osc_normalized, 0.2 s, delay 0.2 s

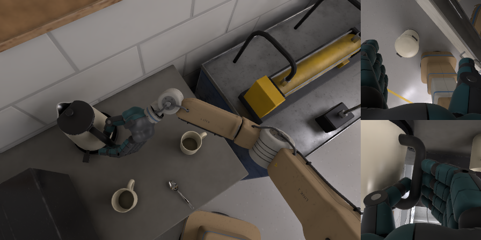R 641 -424 156, 65 59 -48, -71 70 -9, 17, tips 0 -31 181, 43 12 183, 14 12 183, -14 12 183, -43 12 183. L 654 241 126, 0 0 -100, 0 -100 0, 156, tips 0 97 180, 43 -93 183, 14 -93 183, -14 -93 183, -43 -93 183. Camera 414 -317 932, 2 -31 -95, -97 -22 5

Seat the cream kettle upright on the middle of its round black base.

[-0.002, -0.002, 0.000, 0.000, 0.000, 0.000, 0.97, 0.000, 0.000, 0.000, 0.000, 0.000, 0.000, 0.000, 0.000, 0.000, 0.000, 0.000, 0.000, 0.000, 0.000, 0.000, 0.000, 0.000, 0.000, 0.000, 0.000, 0.000, -1.00, 0.000, 0.000, 0.000, 0.000, 0.000, 0.000, 0.000, 0.000, 0.000, 0.000, 0.000, 0.000, 0.000, 0.000, 0.000]
